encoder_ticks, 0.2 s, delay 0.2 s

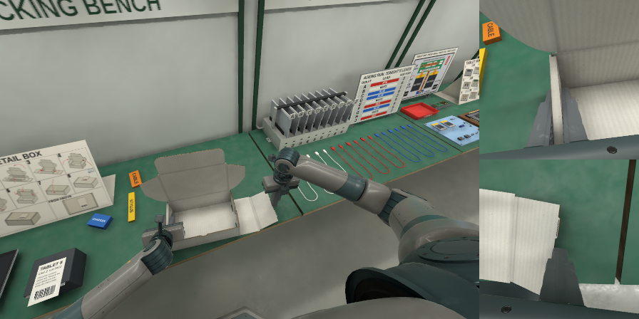R joints 26 47 -43 109 53 -93 50, 498 -318 48, 1 4 -100, -12 -99 -4, 0. L joints 22 30 -66 109 -17 -66 70, 591 106 31, 80 -9 -60, -11 -99 0, 9. Torso joints 827. Base. Camera 129 -29 773, 65 -23 -72, -34 -94 0
2348,2582,1563,3293,2648,986,2614,0,2300,2391,1300,3293,1858,1293,2845,9,827,0,0,2048

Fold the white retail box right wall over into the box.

2174,2629,1711,3332,2754,1321,2540,0,2289,2384,1300,3280,1824,1305,2863,0,826,0,0,2049
